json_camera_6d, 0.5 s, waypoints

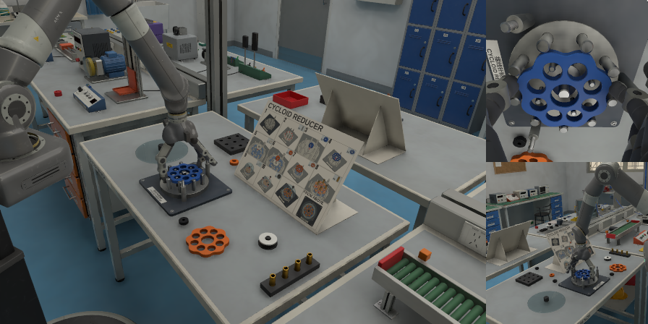R -207 19 1294, 1 88 47, 82 -28 50, 111, tips 0 -71 176, 30 97 176, 0 63 178, -30 107 171. Base. Camera 722, 2 -87 -48
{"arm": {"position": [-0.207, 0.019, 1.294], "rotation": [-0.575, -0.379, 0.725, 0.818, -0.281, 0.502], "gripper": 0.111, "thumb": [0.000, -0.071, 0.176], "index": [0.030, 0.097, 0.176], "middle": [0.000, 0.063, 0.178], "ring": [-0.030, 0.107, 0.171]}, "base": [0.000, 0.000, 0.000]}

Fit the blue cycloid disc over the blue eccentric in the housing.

{"arm": {"position": [-0.208, 0.029, 1.299], "rotation": [-0.575, -0.379, 0.725, 0.818, -0.282, 0.501], "gripper": 0.096, "thumb": [0.000, -0.052, 0.177], "index": [0.030, 0.097, 0.176], "middle": [0.000, 0.036, 0.177], "ring": [-0.030, 0.108, 0.170]}, "base": [0.000, 0.000, 0.000]}
